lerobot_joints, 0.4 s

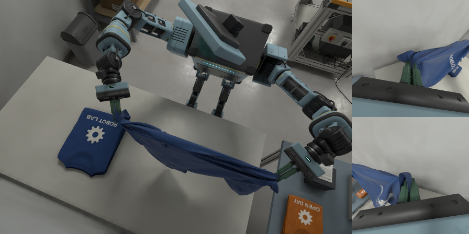R joints -5 138 42 77 -15 23 -40, 703 -269 489, 81 54 -23, 55 -83 1, 3. L joints 139 44 -68 62 -75 65 -16, 702 295 492, 72 -56 -41, -62 -79 0, 3. Torso joints 364. Base. Camera 923 11 1159, -41 -12 -91, -36 93 4
{"right_j1.pos": -4.8, "right_j2.pos": 137.9, "right_j3.pos": 41.8, "right_j4.pos": 77.1, "right_j5.pos": -14.7, "right_j6.pos": 22.7, "right_j7.pos": -39.7, "right_grip.pos": 2, "left_j1.pos": 139.5, "left_j2.pos": 43.9, "left_j3.pos": -67.8, "left_j4.pos": 61.7, "left_j5.pos": -75.4, "left_j6.pos": 64.8, "left_j7.pos": -16.5, "left_grip.pos": 3, "t1.pos": 364.3, "forward.pos": 0.0, "left.pos": 0.0, "turn_left.pos": 0.0}

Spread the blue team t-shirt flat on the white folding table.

{"right_j1.pos": -6.0, "right_j2.pos": 140.8, "right_j3.pos": 40.3, "right_j4.pos": 74.8, "right_j5.pos": -14.6, "right_j6.pos": 18.9, "right_j7.pos": -37.6, "right_grip.pos": 0, "left_j1.pos": 138.8, "left_j2.pos": 42.1, "left_j3.pos": -68.1, "left_j4.pos": 59.2, "left_j5.pos": -77.5, "left_j6.pos": 61.1, "left_j7.pos": -15.4, "left_grip.pos": 0, "t1.pos": 364.3, "forward.pos": 0.1, "left.pos": 0.0, "turn_left.pos": 0.0}
